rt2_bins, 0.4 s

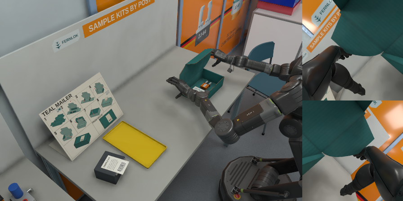R 646 -213 106, 77 -3 -64, 62 25 74, 96, tips 15 -12 123, 19 104 125, 4 106 125, -12 107 122, -28 104 102. L 648 208 105, 77 3 -64, -62 24 -74, 96, tips 15 12 123, 19 -105 124, 4 -107 125, -13 -107 122, -28 -104 102. Base. Camera -64 1257 1125, 49 -57 -66, -77 -64 -2

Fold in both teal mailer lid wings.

0 109 136 125 128 129 127 0 128 128 128 130 129 127 128 128 128 128 128 128 128 128 128 109 121 126 128 128 128 0 128 128 128 129 127 128 128 128 128 128 128 128 128 128 128 128 128 128
